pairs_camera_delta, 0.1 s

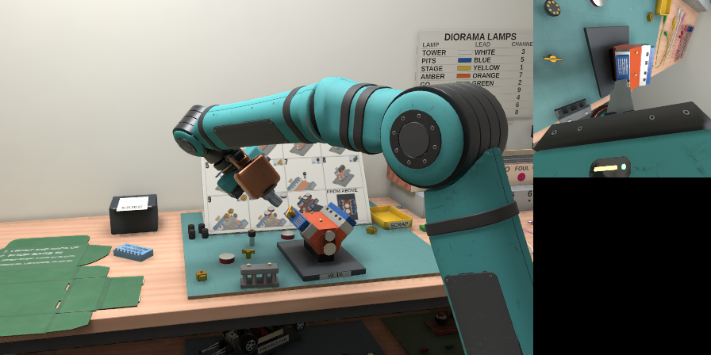R 19 50 1112, 70 65 30, 63 -76 18, 0. Camera 473, -1 -97 -24

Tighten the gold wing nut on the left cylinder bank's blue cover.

position x=+1 y=+1 z=-2 rotation rx=+2.2 ry=+1.9 rz=+0.7 grip=+1
